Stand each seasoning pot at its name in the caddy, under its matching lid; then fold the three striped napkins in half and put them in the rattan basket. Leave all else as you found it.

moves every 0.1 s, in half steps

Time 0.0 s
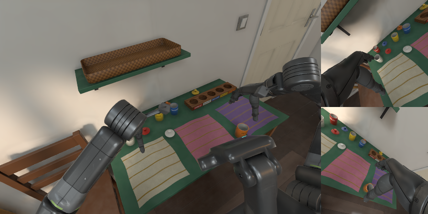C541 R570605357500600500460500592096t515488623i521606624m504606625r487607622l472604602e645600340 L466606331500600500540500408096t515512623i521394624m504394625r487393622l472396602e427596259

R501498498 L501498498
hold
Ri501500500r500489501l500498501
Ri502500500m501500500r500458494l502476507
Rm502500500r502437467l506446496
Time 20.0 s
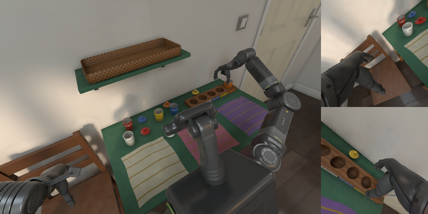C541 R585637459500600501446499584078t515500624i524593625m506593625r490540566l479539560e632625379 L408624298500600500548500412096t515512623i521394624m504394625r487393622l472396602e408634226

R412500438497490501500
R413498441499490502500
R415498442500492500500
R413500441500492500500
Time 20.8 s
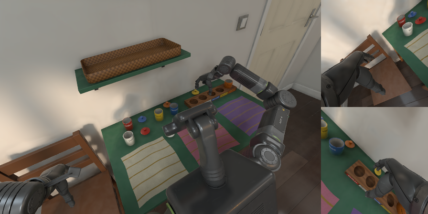C541 R550637436500600501436499577080t515499624i524594625m506594625r490540566l479539560e627624383 L408624298500600500548500412096t515512623i521394624m504394625r487393622l472396602e408634226

R411500448500490500500
R408502454500490500500
R407502462499490502500
R404502465499490502500e437482531
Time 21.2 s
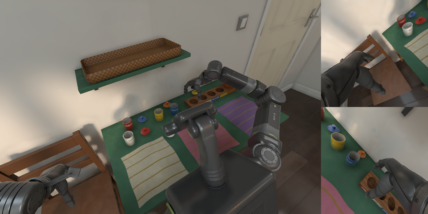C541 R534638427500600501432500573080t515499624i524594625m506594625r490540566l479539560e618621389 L408624298500600500548500412096t515512623i521394624m504394625r487393622l472396602e408633225

R403502467500488500500e435482529
R403502467500488500500e430480527
R403502467500488500500
R405502468500488500500
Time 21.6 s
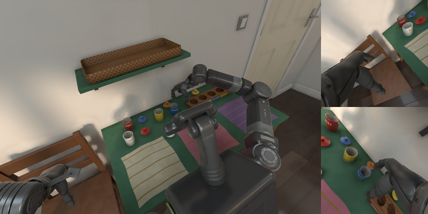C541 R514639421500600500426500567080t515499624i524594625m506594625r490540566l479539560e604617394 L408624298500600500548500412096t515512623i521394624m504394625r487393622l472396602e408633225

R405504468499488502500
R405504468501490503500
R407506469501492503500e421488510
R418510475502494501500
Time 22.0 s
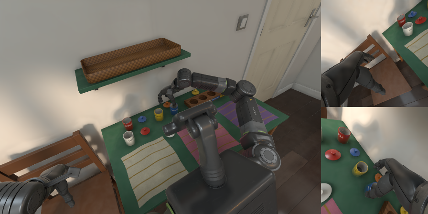C541 R492640414500600500421500561080t515499624i524594625m506594625r490540566l479539560e587615397 L408624298500600500548500412096t515512623i521394624m504394625r487393622l472396602e408633225

R433512479500496500500
R452512486
R469510490
R485506494
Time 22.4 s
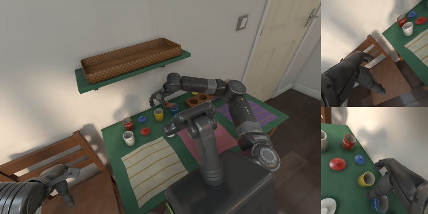C541 R481643411500600500420500559080t515499624i524594625m506594625r490540566l479539560e577615398 L408624298500600500548500412096t515512623i521394624m504394625r487393622l472396602e408634226

hold
hold
hold
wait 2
R504498501
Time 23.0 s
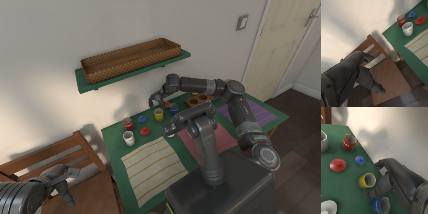C541 R480643411500600500420500560080t515499624i524594625m506594625r490540566l479539560e577615398 L408624298500600500548500412096t515512623i521394624m504394625r487393622l472396602e408634226

R506498502
hold
hold
hold
R503504499t500502500i500499500m500499500
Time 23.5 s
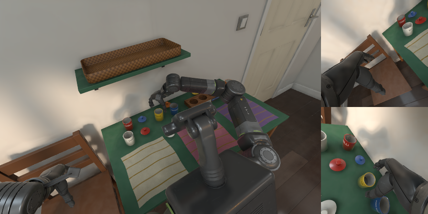C541 R480643411500600500420500560080t515499624i524594625m506594625r490540566l479539560e577615398 L408624298500600500548500412096t515512623i521394624m504394625r487393622l472396602e408634226

R503512499t501507501i500497501m500497500r500500499l500500498
R503526499t500501500i500499500m500499500r500501500l500501500
R503534499t500505500i500497500m500497500r500500499l500500499
R503538499t500499500i500500499r500500501l500500501
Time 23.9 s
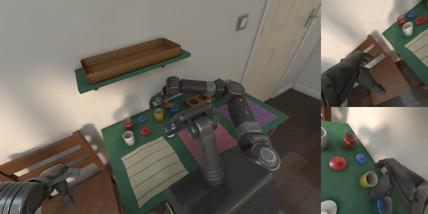C541 R480648411500600500420500559074t515503625i524592626m506592625r490540565l479539559e578618398 L408624298500600500548500412096t515512623i521394624m504394625r487393622l472396602e408634226

R504532501m500499500e506512502
R504524501t500504500i500498500m500497500r500501500l501500500
R503516499t500500499m500498500r499500500
Rt500501500i500497501r499500500
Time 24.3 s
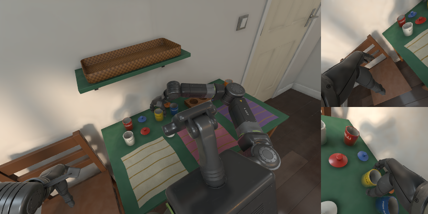C541 R481653411500600500420500560070t515505625i524590625m506589625r490540566l479539559e579620399 L408624298500600500548500412096t515512623i521394624m504394625r487393622l472396602e408633225

Rt500507500i500494500m500495499r500500498l500500499
Rt500501500i500499500m500499500r501500500l500500501
Rm500501500r500500501l500500501
R503498499r500500501
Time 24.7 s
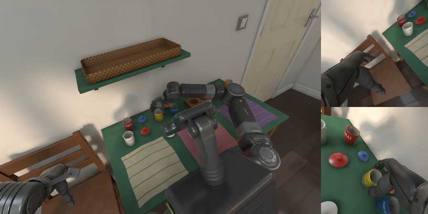C541 R481654411500600500420500560066t515507624i524587626m506587625r490540566l479539560e579620399 L408624298500600500548500412096t515512623i521394624m504394625r487393622l472396602e408633225

Rt500504500i500496500m500495500
Ri500496500m500495500
Rt500505500i500496500m500495500
Rt500504500i500496500m500495500
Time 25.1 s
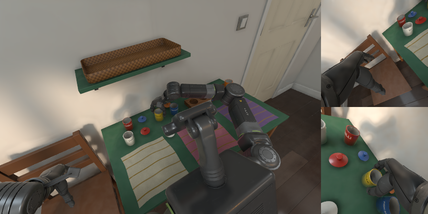C541 R481654411500600500420500560058t515510624i524584626m506583625r490540566l479539560e579620399 L408624298500600500548500412096t515512623i521394624m504394625r487393622l472396602e408633225

Rt500504500i500495500m500499500
Rt500504500i500495500m500501500
Rt500504500i500495500
Rt500504500i500501500
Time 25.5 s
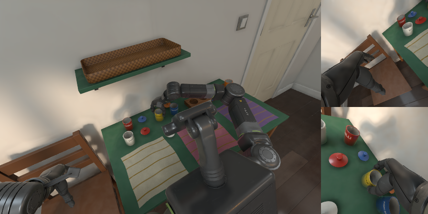C541 R481654411500600500420500560052t515515625i524579626m506583625r490540566l479539560e579620399 L408624298500600500548500412096t515512623i521394624m504394625r487393622l472396602e408633225

Rt500500499i500499500m500499500
Rt500506499i499495499m500496499r500500499l500500499
Rt501512499i499491499m500493499r500500497l500500497
Rt501516498i499490499m500492499l501500497
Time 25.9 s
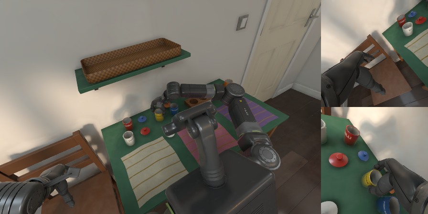C541 R481654411500600500420500560048t515516624i524579625m506580625r490540565l479539558e579620399 L408624298500600500548500412096t515512623i521394624m504394625r487393622l472396602e408633225

Rm500494499r500500497
Rt501517497i499489499m500492499r500500497l501501498
Rr500500497l501500498
Rr500500497l500500498
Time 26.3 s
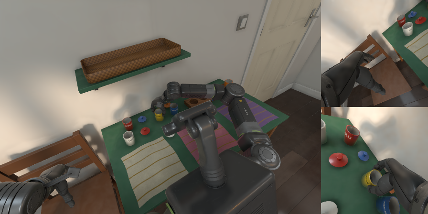C541 R481654411500600500420500560047t515517624i524578626m506580625r490540561l479540556e579620399 L408624298500600500548500412096t515512623i521394624m504394625r487393622l472396602e408633225

Ri499489498r500500497l500500498
R503496499
R503486499t502517497r500501498l500501498
R503472497
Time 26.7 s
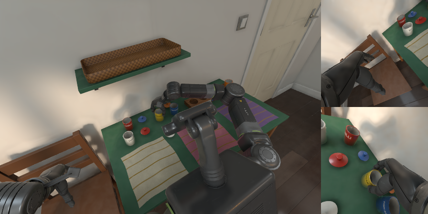C541 R481654411500600500420500560047t515517624i524578625m506579625r490540558l479540553e579620399 L408624298500600500548500412096t515512623i521394624m504394625r487393622l472396602e408633225

R509454493
R518444486t502518497r499501499l500501499
R537448471
R558460456499502502500
